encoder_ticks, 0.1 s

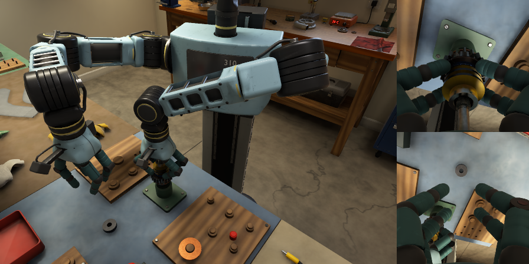R joints 105 38 -93 86 -79 97 -41, 520 -175 1049, 0 0 -100, -2 -100 0, 31, tips 19 -24 131, 19 23 131, -19 23 131, -19 -24 131. L joints 115 -2 -112 94 -65 68 -5, 373 -82 951, 0 0 -100, -2 -100 0, 25, tips 19 21 109, 19 -21 109, -19 -21 109, -19 23 109. Torso joints 681. Base. Camera 794 169 1467, -75 -26 -61, -32 95 0
3244,2476,988,3023,1153,3151,1587,31,19,-24,131,19,23,131,-19,23,131,-19,-24,131,3359,2031,774,3117,1313,2819,1987,25,19,21,109,19,-21,109,-19,-21,109,-19,23,109,681,0,0,2048

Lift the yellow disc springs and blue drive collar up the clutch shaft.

3244,2475,988,3022,1153,3151,1586,31,19,-24,131,19,23,131,-19,24,131,-19,-24,130,3357,2029,772,3116,1312,2818,1987,20,19,21,109,19,-17,109,-19,-22,109,-19,23,110,680,0,0,2048
